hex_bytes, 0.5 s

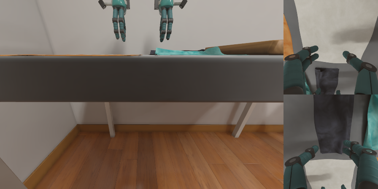R 100 -74 503, 1 100 1, -1 1 -100, 64, tips 0 -41 145, 12 40 146, -12 40 146. L -91 -76 505, 1 100 -1, 1 1 100, 63, tips 0 40 145, 12 -40 146, -12 -40 146. Base. Head 0 23. Camera 1, 0 39 92, 100 0 0

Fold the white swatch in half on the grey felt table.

8008008008008008007CA8008008008008008008008008008008008008008008007E7800800800800800800800800800800BB57F3800800
